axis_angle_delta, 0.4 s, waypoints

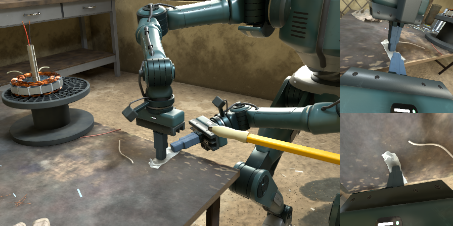R 491 -252 13, -1 -1 -100, 1 -100 1, 0. L 439 -244 13, 88 -44 -19, -45 -90 -1, 0. Camera 1075 221 432, -74 -56 -38, -60 80 -2

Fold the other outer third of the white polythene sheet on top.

right position: 0.0 0.0 -0.3; gripper: 0.0
left position: -1.1 0.7 1.1; rotation: 0.38 0.85 -0.36 1.5; gripper: 0.0
